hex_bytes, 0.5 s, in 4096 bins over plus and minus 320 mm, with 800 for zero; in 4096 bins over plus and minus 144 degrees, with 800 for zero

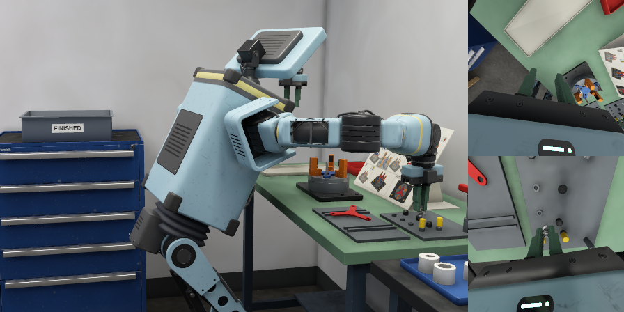R 541 415 1620, 0 100 0, 94 0 35, 12. L 240 180 2375, 0 100 0, 78 0 -63, 38. Base. Camera 487, 0 17 99, 100 -1 0

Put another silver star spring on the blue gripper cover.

8E57E25767FF8047B2EF7800800800800800800A6C800800800
